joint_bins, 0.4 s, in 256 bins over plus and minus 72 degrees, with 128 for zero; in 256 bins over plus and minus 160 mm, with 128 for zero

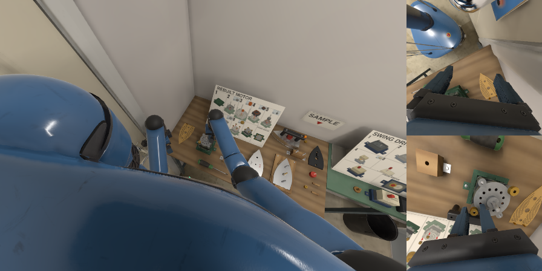R joints -42 30 60 0 -90 17, 475 138 103, 0 0 -100, -42 91 0, 27. L joints 32 -14 125 0 -111 -70, 299 351 157, 1 0 -100, 61 79 0, 94. Torso joints 817. Base. Camera 88 26 903, 41 19 -89, 42 -91 0

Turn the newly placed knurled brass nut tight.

128 128 128 129 128 36 73 128 128 128 128 128 128 254 128 128 128 128
